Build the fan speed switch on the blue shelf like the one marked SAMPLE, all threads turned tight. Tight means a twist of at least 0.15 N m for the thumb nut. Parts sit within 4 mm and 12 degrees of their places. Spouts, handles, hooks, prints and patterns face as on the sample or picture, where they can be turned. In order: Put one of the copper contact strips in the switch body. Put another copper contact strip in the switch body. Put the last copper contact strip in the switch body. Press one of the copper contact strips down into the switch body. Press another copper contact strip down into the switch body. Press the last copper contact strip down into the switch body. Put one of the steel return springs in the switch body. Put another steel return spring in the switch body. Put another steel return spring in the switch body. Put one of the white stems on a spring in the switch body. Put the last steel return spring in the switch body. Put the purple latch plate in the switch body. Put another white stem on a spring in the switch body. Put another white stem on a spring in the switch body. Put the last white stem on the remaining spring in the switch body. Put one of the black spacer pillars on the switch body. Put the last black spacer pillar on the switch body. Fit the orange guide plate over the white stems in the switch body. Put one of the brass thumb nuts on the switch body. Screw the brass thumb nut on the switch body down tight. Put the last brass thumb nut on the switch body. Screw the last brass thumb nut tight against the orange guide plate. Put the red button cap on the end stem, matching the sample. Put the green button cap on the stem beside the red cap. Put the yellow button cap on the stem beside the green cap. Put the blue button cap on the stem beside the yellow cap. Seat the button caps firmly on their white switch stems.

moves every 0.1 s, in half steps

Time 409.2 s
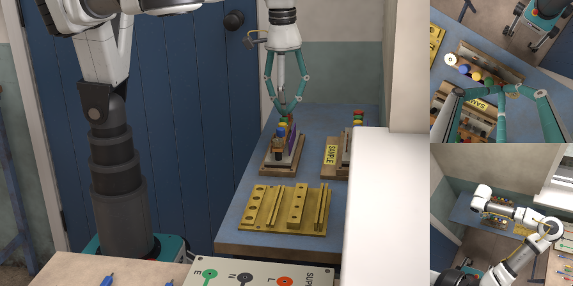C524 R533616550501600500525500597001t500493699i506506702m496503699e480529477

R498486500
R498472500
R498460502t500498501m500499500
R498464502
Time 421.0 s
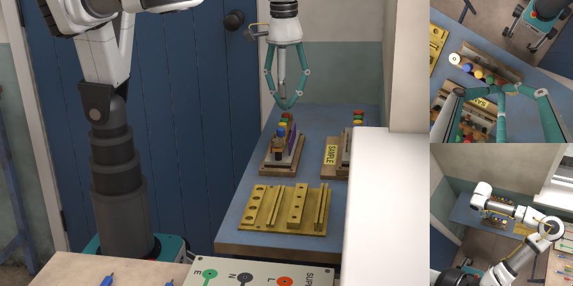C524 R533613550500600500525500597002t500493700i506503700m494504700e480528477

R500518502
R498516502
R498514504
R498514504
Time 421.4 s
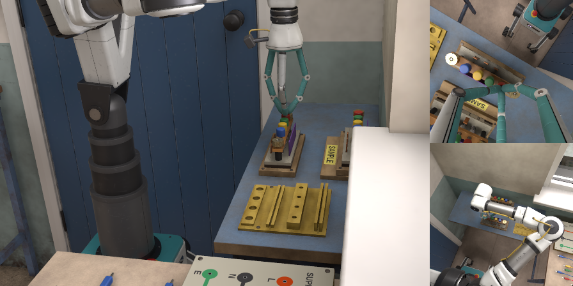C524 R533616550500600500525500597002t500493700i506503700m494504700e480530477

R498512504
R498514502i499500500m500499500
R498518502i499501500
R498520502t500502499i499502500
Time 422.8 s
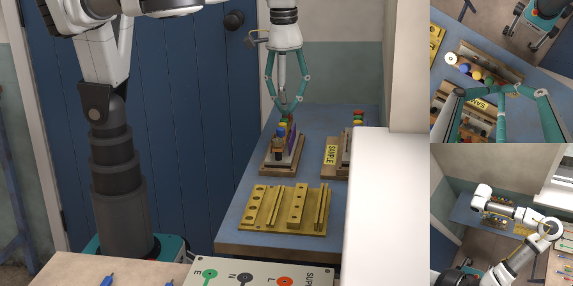C524 R533616550500600500525500597000t500493701i505503700m495503700e480530477

R496464502t500504499i504502503m498501503
R496460502t500501499i501501500m499500500
Rt500499499i498499498m501499498
Ri497499497
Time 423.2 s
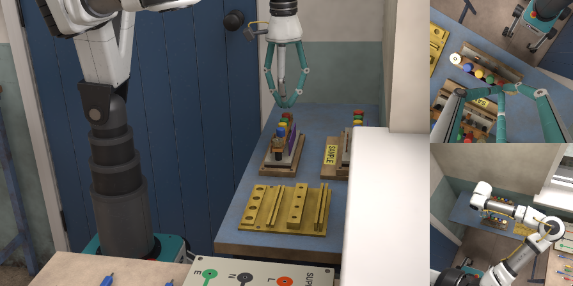C524 R533611550500600500525500597002t500494700i508504701m493504701e479527477

R498494502
hold
hold
hold
Rt500491500i507504500m493504499
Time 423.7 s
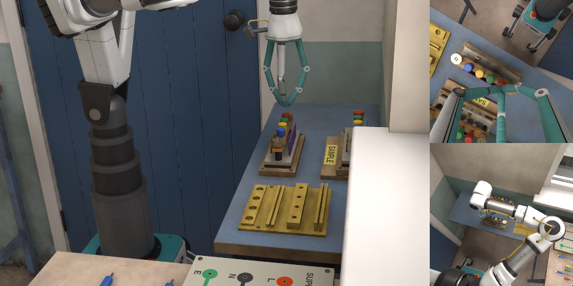C524 R533611550500600500525500597001t500494700i506504700m494504700e479527477

hold
hold
hold
hold
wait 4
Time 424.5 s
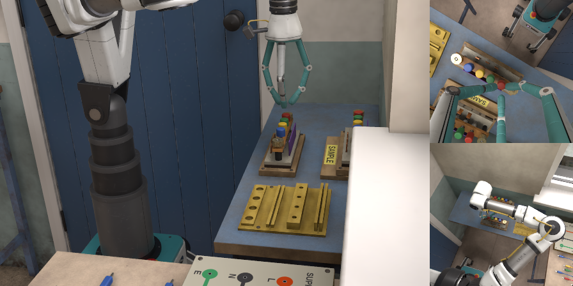C524 R533611550500600500525500597018t500485700i513508700m487508699e479527477

R498482502t500494500i505503500m495503500
R496462502t500489500i510505500m490506500
R486430506t500484500i514508500m486508500
R474408509t500485500i514508500m486508500
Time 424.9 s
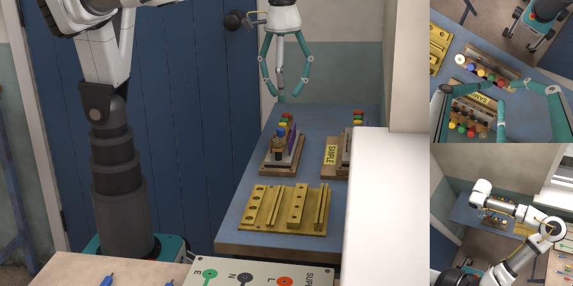C524 R532604550500600500525500597045t500471700i524514700m475514699e478525477

R460396513t500490500e472448497
R452396515e468446497
R454412515
R464434513
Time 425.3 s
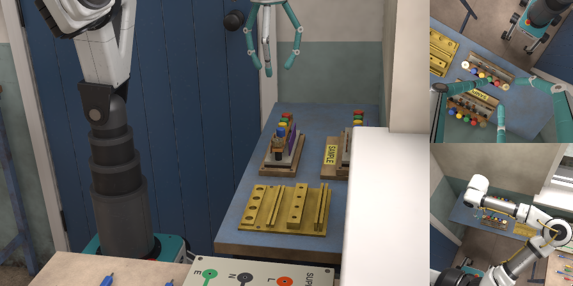C524 R525589552500600500525500597060t500464700i531518700m469518699e474516477

R478460509
hold
hold
hold
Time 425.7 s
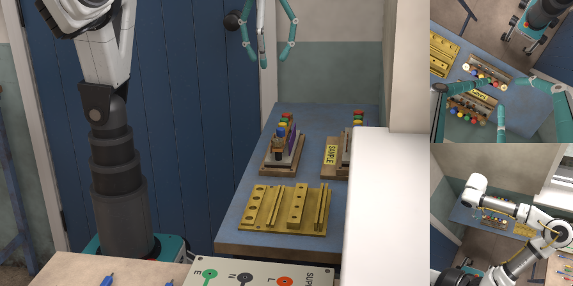C524 R523586553500600500525500597060t500464700i531518700m469518699e472514477

hold
R498498502
hold
hold
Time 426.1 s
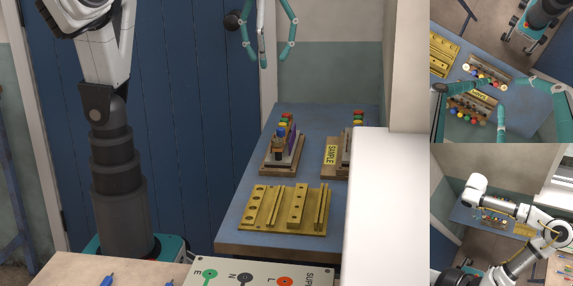C524 R523586553500600500525500597060t500464700i531518700m469518699e472514477

hold
hold
hold
hold
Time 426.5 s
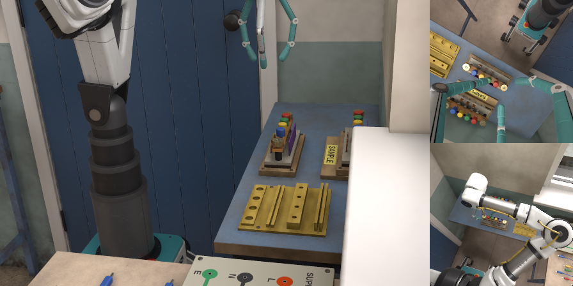C524 R523586553500600500525500597060t500464700i531518700m469518699e472514477

done
